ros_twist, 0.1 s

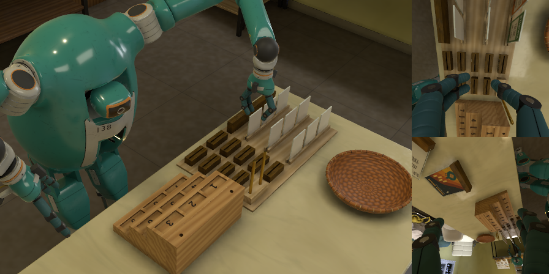R 379 -391 1094, 22 42 -88, -89 45 -1, 126, tips 0 -75 146, 12 74 147, -12 74 147. L 422 355 967, -1 0 -100, 100 0 -1, 37, tips 0 27 145, 12 -26 146, -12 -26 146. Base. Camera 1138 -867 2025, -46 62 -64, 77 63 5

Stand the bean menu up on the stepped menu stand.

right_twist: {linear: {x: 0.000, y: 0.000, z: 0.000}, angular: {x: 0.00, y: 0.00, z: 0.00}}
right_gripper: {position: 0.126}
right_thumb: {thumb_x: 0.000, thumb_y: 0.000, thumb_z: 0.000}
right_index: {index_x: 0.000, index_y: 0.000, index_z: 0.000}
right_middle: {middle_x: 0.000, middle_y: 0.000, middle_z: 0.000}
left_twist: {linear: {x: 0.126, y: -0.001, z: -0.174}, angular: {x: 0.00, y: 0.00, z: 0.00}}
left_gripper: {position: 0.037}
left_thumb: {thumb_x: 0.000, thumb_y: 0.000, thumb_z: 0.000}
left_index: {index_x: 0.000, index_y: 0.000, index_z: 0.000}
left_middle: {middle_x: 0.000, middle_y: 0.000, middle_z: 0.000}
cmd_vel: {linear: {x: 0.000, y: 0.000}, angular: {z: 0.00}}
